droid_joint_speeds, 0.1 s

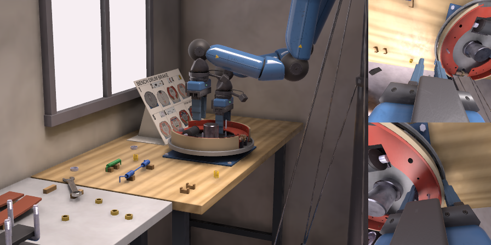R joints -38 16 65 1 -80 37, 431 63 847, 0 2 -100, 1 -100 -2, 62. L joints 24 0 107 0 -107 -24, 400 360 962, 0 0 -100, 0 -100 0, 29. Torso joints 830. Base. Camera -416 2200 1412, 42 -88 -23, -90 -43 0

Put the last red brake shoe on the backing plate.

[-0.01, 0.02, -0.07, -0.01, 0.04, 0.01, 0.43, 0.00, 0.00, 0.00, 0.00, 0.00, 0.00, 0.69, 0.000, 0.000, 0.000, 0.00]
